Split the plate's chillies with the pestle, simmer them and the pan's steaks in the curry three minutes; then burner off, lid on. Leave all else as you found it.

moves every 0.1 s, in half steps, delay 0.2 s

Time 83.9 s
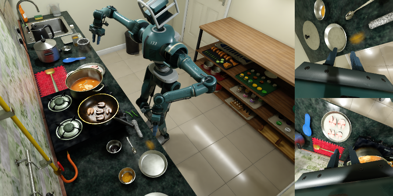C546 R400697591475596493585519451030e423668665 L509745417491588454524547585044e587685458

L444430530529524485509e437462476
L445428529529526485500e436464478
L444428530531526487509
L445432532531526489500
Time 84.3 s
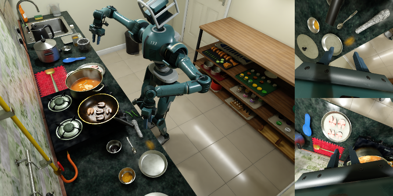C546 R400697591475597493585519451030e423668665 L498730423496597475544524586061e573678452

L448434529529526494505
L459446523524520495500
L469460516517514496500
L484480509509508498500
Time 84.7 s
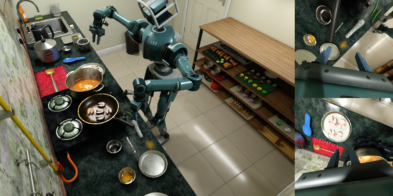C546 R400697591475596493585519451030e423668665 L487716429500600496560503580075e559672450

hold
hold
hold
hold
